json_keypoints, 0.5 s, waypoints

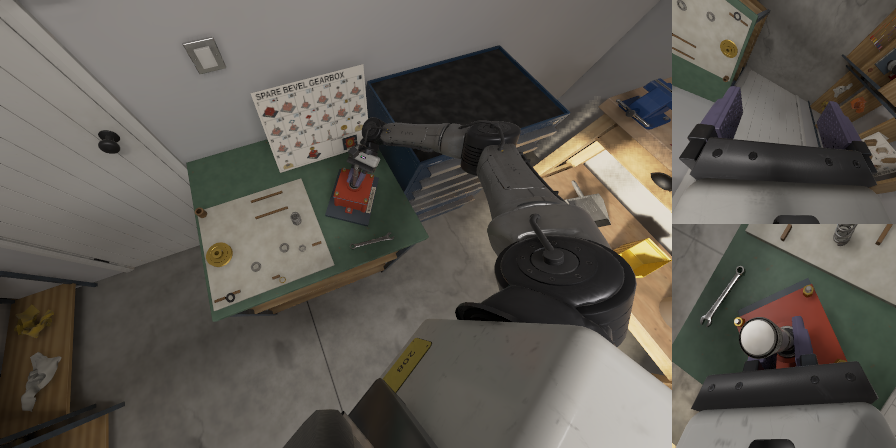R 464 -396 950, -18 71 -68, 97 26 1, 22. L 487 395 1433, 0 0 -100, 0 100 0, 94. Base. Head -45 68. Camera 200 -40 1627, 26 -26 -93, -71 -71 0
{"right": {"points": [485.9, -481.4, 1031.6, 443.3, -401.5, 950.1, 484.3, -390.6, 950.4]}, "left": {"points": [486.4, 394.8, 1553.1, 486.5, 451.9, 1433.1, 486.5, 337.9, 1433.1]}, "base": [0.0, 0.0, 0.000], "head": [-0.784, 1.187]}

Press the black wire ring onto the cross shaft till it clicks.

{"right": {"points": [486.3, -481.5, 1028.4, 438.3, -402.9, 947.0, 489.8, -389.1, 947.4]}, "left": {"points": [486.2, 394.7, 1552.6, 486.2, 451.7, 1432.6, 486.3, 337.7, 1432.6]}, "base": [0.0, -0.1, 0.000]}
